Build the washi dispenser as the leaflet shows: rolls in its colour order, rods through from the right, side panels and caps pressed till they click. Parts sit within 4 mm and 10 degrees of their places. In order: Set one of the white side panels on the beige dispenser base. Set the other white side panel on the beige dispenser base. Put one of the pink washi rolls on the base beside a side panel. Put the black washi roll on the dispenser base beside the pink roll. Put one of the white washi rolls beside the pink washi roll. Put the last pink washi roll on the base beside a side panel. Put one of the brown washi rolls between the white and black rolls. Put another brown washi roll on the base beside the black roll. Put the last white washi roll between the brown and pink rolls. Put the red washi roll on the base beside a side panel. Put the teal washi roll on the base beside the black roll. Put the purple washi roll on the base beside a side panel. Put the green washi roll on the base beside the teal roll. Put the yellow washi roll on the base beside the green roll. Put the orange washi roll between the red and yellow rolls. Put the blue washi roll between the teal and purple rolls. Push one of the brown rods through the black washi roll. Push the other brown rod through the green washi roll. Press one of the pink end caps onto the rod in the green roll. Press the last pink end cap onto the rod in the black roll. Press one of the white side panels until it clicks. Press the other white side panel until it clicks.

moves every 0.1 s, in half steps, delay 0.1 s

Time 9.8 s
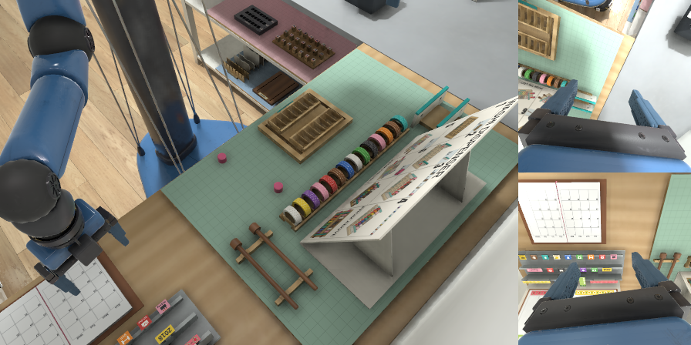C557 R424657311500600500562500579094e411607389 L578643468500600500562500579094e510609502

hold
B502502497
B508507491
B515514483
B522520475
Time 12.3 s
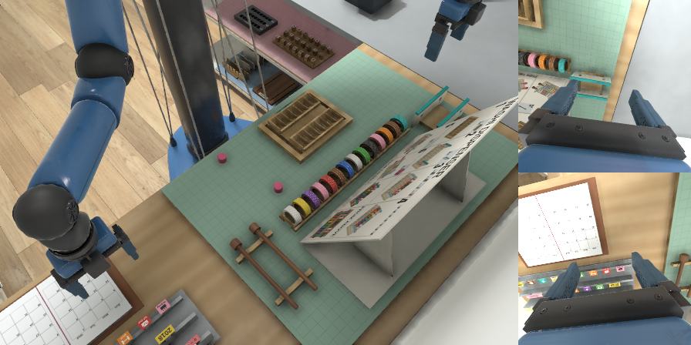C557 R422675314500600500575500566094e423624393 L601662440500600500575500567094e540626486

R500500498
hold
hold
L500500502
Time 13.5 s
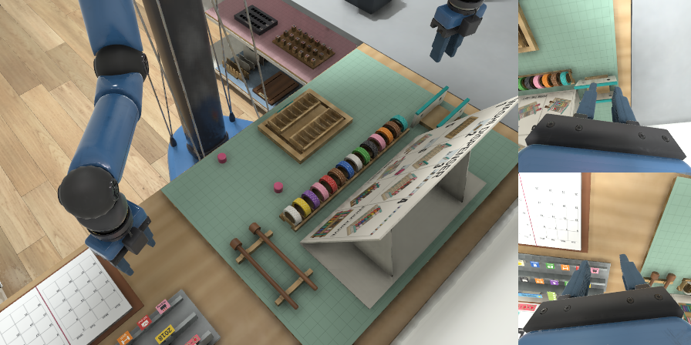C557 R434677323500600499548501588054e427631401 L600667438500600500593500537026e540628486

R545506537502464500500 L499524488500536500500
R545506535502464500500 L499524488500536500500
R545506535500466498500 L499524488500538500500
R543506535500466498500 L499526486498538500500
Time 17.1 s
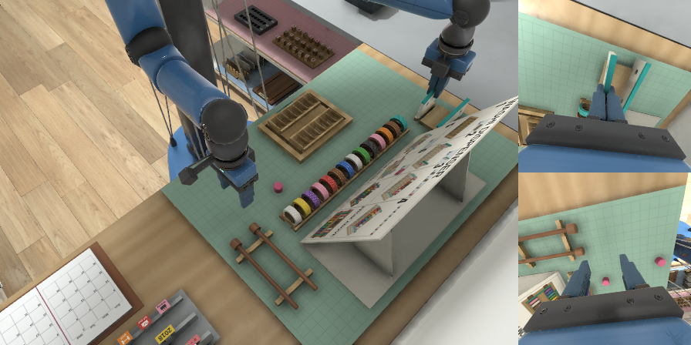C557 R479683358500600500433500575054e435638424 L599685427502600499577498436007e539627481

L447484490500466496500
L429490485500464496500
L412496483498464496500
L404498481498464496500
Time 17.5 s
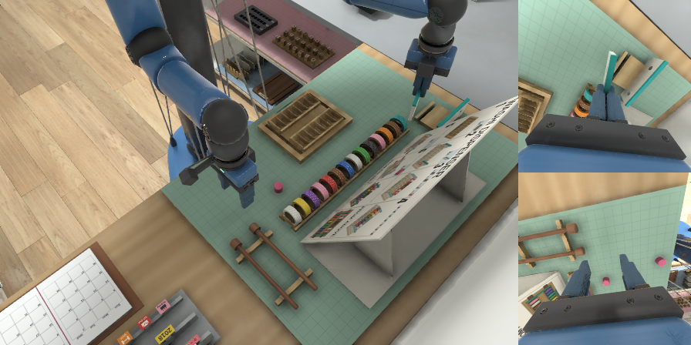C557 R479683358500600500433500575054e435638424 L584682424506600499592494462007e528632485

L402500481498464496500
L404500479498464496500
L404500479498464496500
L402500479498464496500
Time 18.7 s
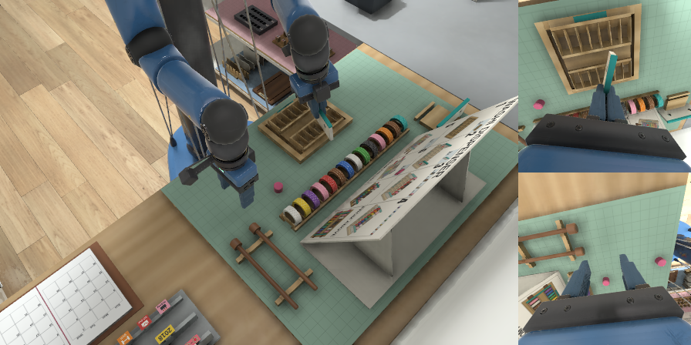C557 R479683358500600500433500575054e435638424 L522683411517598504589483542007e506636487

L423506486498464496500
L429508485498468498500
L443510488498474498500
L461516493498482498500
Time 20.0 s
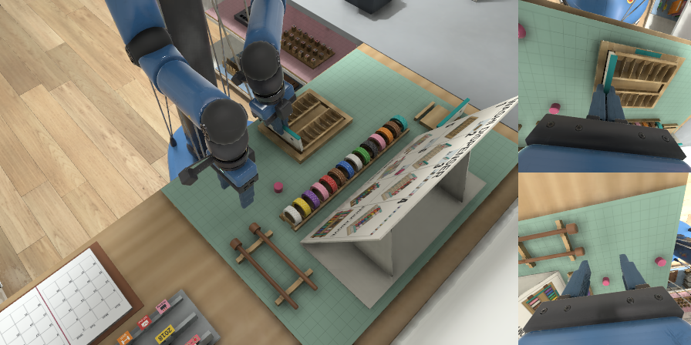C557 R479683358500600500433500575054e435638424 L504691408518598508572481567007e501635482

L498504498496500504500
L498504502491500511500
L499504508485502515500
L501504508485502517500
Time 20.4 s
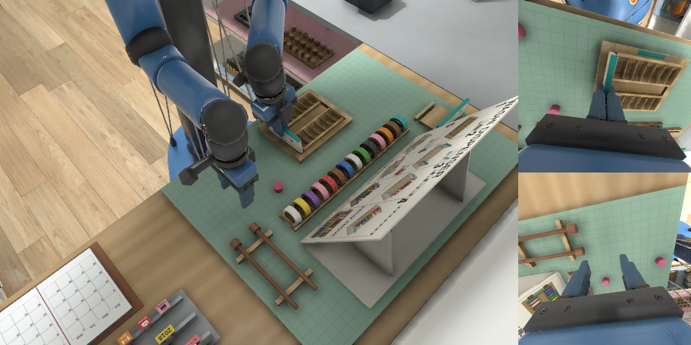C557 R479683358500600500433500575054e435638424 L504692408514599505573486567007e501635484

L502506506489500519500
L502508504497500514500
L500508502503500508500
L500508502504500504500
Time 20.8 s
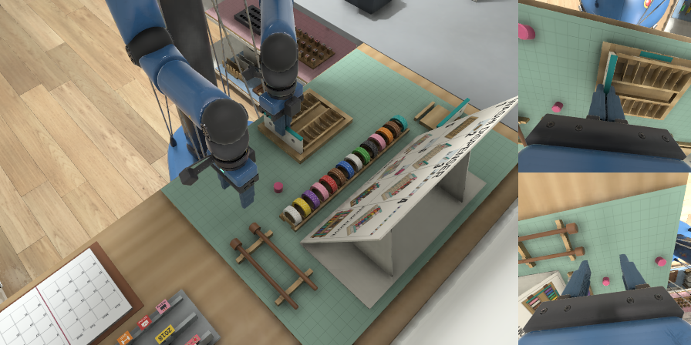C557 R479683358500600500433500575054e435638424 L505693408502600497574500567007e504637490

L500508500504500504500
L500510500
R500498502 L500510502
L500506502
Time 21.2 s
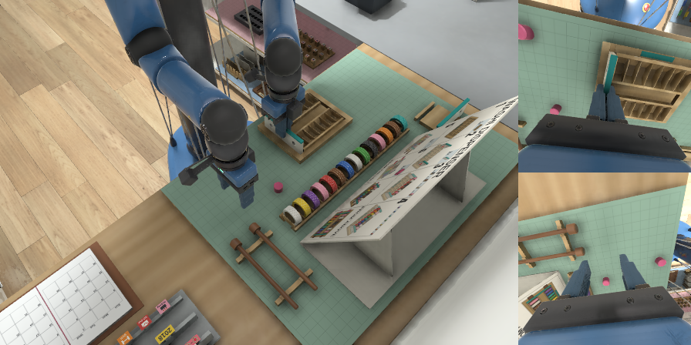C557 R479683358500600500433500575054e435638424 L505694408500600500574500567007e504637488

L500504502
hold
hold
hold
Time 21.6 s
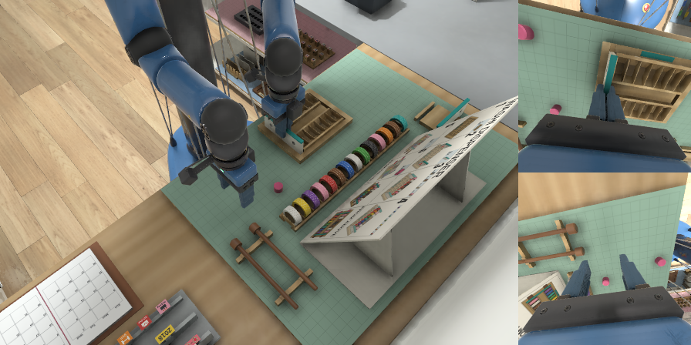C557 R479683358500600500433500575054e435638424 L505694408500600500575500567007e504637488

L500504502502500500519
hold
hold
hold
hold
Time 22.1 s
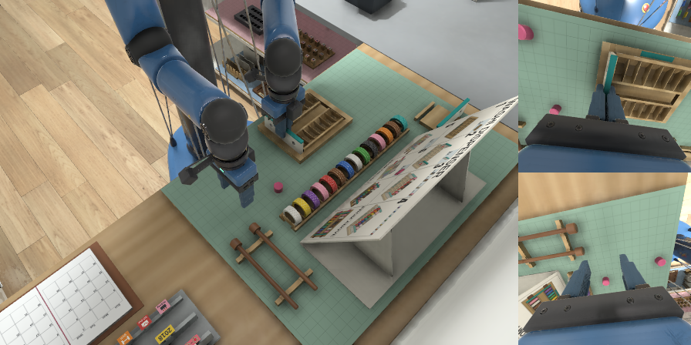C557 R479683358500600500433500575054e435638424 L505695408500600500575500567015e504637488

hold
L498484500
L500458500
L506450500500504500500
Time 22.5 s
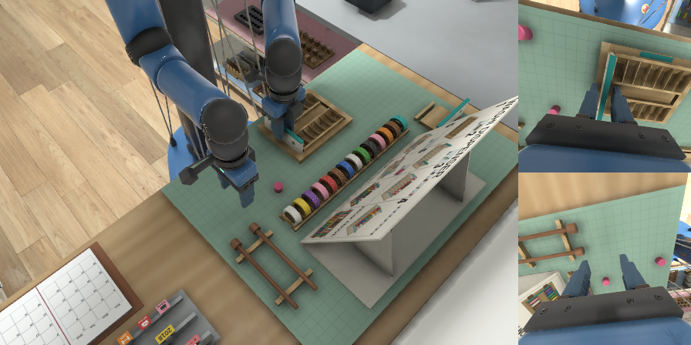C557 R479683358500600500433500575054e435638424 L505694408500600500574500567026e504637488

L516462501500512500500
L528474504500520500500
L542476505500528500500
L554476504500534500500
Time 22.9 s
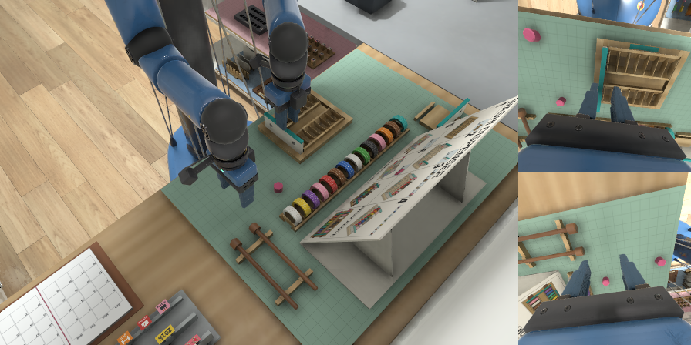C557 R479683358500600500433500575054e435638424 L509685409500600500580500560026e505637488

L564478503500536500500
L575484506500536500500
L587490507500536500500
L595496507500536498500
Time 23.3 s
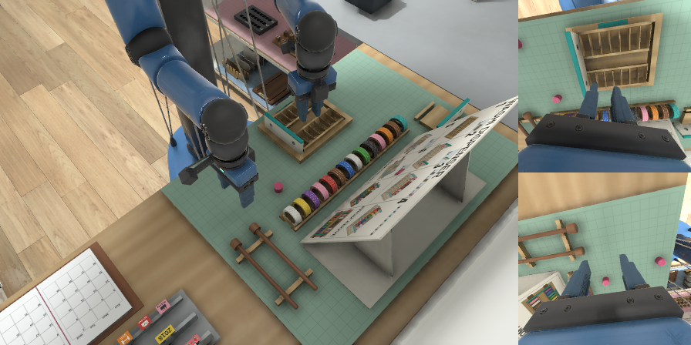C557 R479683358500600500433500575054e435638424 L523681410499600500593501537026e509636487

L601498506500536498500
L603498508502536498500
L605498508500536498500
L605500508500536500500
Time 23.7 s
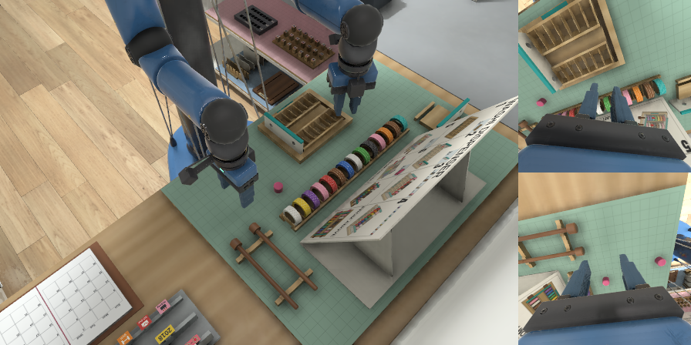C557 R479683358500600500433500575054e435638424 L545680411499600500600500510026e515635484

L605500508500536498500
L603498508500536498500
L603498508500536498500
L603500506500536498500
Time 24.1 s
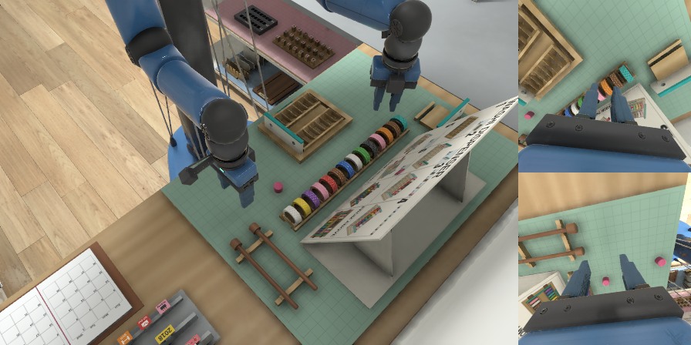C557 R479683358500600500433500575054e435638424 L568680413499600500598501483026e525631480

L603500506500536498500
L597502507500536498500
L589508507500536498500
L577514506500536498500
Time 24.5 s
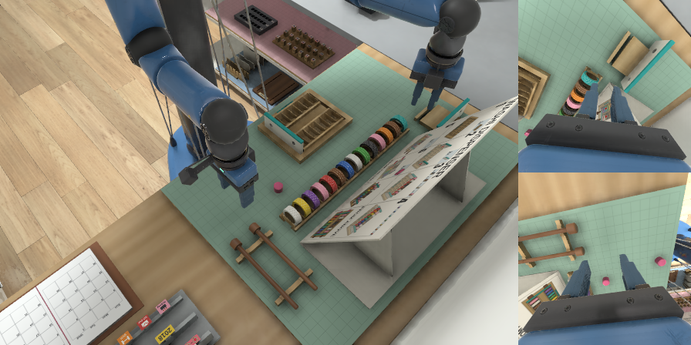C557 R479683358500600500433500575054e435638424 L592681415500600500588500453026e541622474

L567518505500536500500
L554522504500534500500
L544522503498530498500
L532526502498524498500
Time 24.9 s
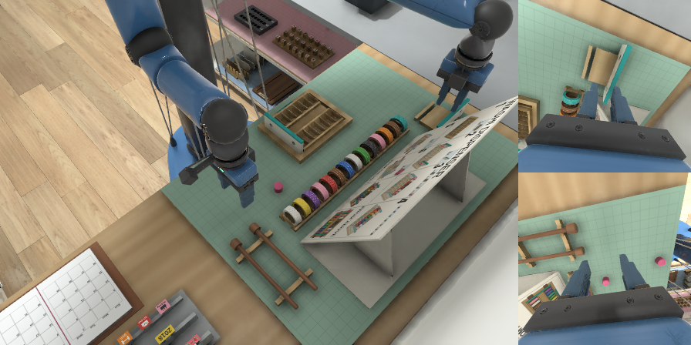C557 R479683358500600500433500575054e435638424 L605685416499600500575501434026e548616471

L518532501500514498500
L506536500
L500538500
L500532500
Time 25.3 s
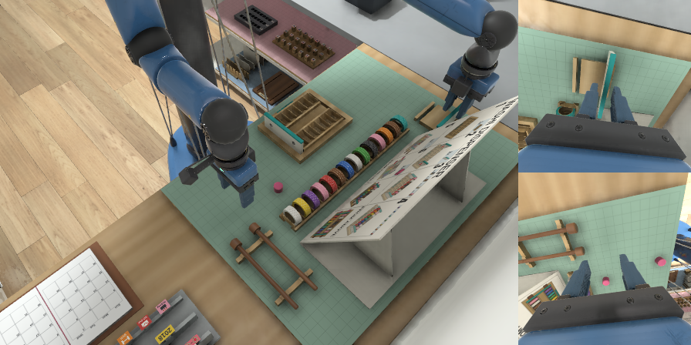C557 R479683358500600500433500575054e435638424 L610692416500600500566500425026e553610468

hold
L500502500
hold
hold
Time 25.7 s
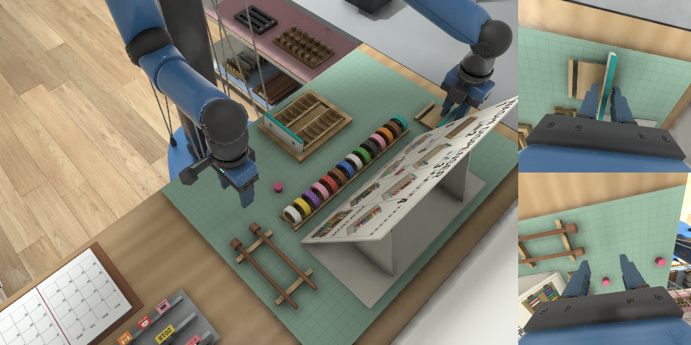C557 R479683358500600500433500575054e435638424 L610696416500600500567500425026e555608467

R502480500 L500498500500500500474
R508464501
R522474504
R539494509
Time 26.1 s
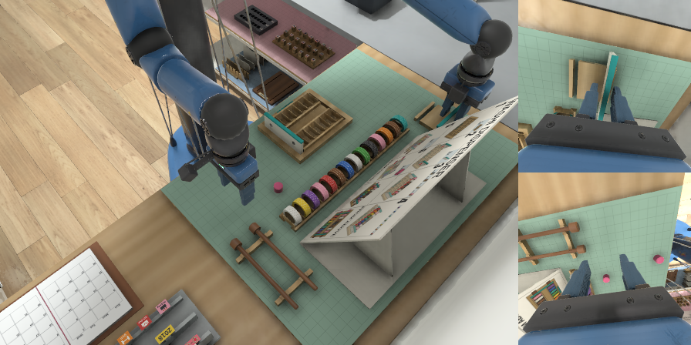C557 R480679358500600500433500575054e436638423 L610696416500600500567500425026e555608467

R563510513
R586518518
R596522521
R598522521 L498496502
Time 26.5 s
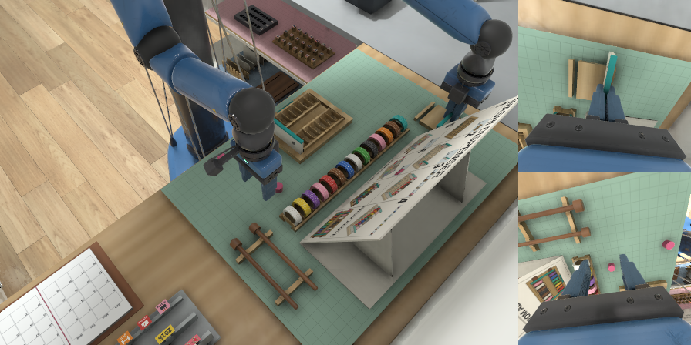C557 R496681362500600500433500575054e444635420 L610696416501600500567500425007e555608467

R598522519 L496474502500498500500
R594522519 L492450507500494502500
R580520518 L483450517500486504500
R561518513 L476460526500478504500
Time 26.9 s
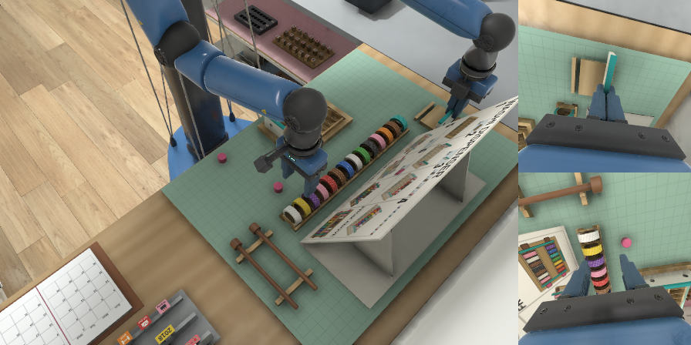C557 R514686365499600500433499575054e453631417 L610690417500600500568500427007e552612469

R537526507 L462468531498472504500
R518534505 L452472532498468504500
R506524502 L442482531500464506500
L434488525500464506500
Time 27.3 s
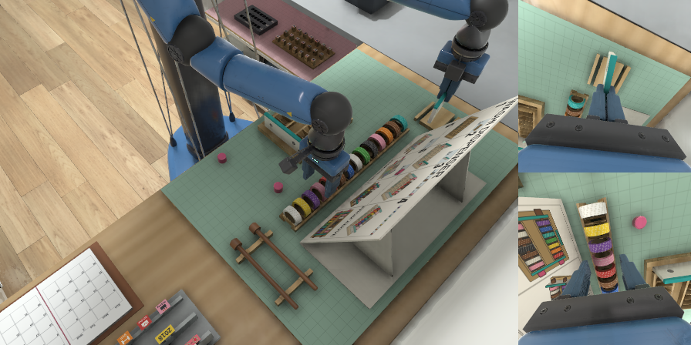C557 R524692367499600500433499575054e460628415 L602683423498600498581501442007e544622477

L428496524498464506500
R498500500 L425500522498464506500
L425500522498464506500
L425500520498464506500
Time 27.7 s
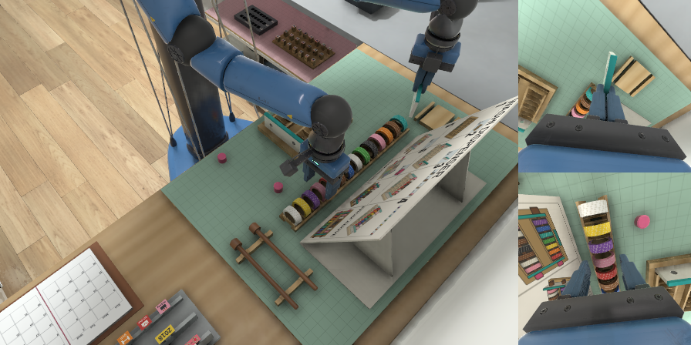C557 R524693367500600500433500575054e460628415 L587681428495600496594504466007e533631485

L425500520498464506500
L425500520500466506500
L423500520500466506500
L425500520498464506500
